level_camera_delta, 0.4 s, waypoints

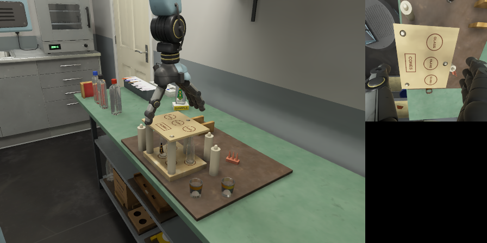R -23 331 836, 7 100 4, 82 -8 56, 152, tips 0 -99 172, 30 100 172, 0 100 172, -30 100 172. Base. Camera 550, 1 40 92, 100 -2 0

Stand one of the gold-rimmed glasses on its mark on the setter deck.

R502448495504520502498t500513504i500485506m500485506r500485506
